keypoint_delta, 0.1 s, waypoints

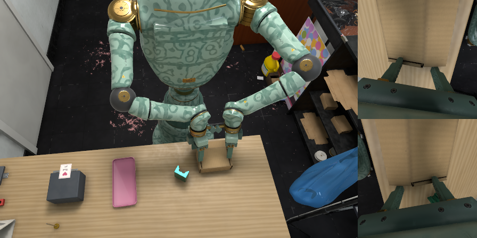R 85 997 397, 2 93 -36, 33 -35 -88, 66. L 227 997 413, 4 93 -35, 13 35 93, 65. Base. Camera 1046, 0 87 49, 100 0 0

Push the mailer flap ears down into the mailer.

R501503501501497495498499503 L499503501499497493500499502 B500500500
